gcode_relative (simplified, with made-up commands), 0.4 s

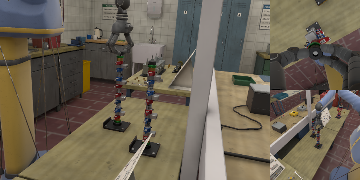R 589 -307 425, -1 0 -100, -79 -61 1, 21, tips 0 -23 158, 15 21 160, -15 20 160. Base. Camera 650 -1614 602, 2 96 -28, 100 -1 6

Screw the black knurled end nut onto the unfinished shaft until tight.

G91 G1 X0.7 Y-0.8 Z-0.3 A-0.2 B-0.3 C-40.6 S6.3
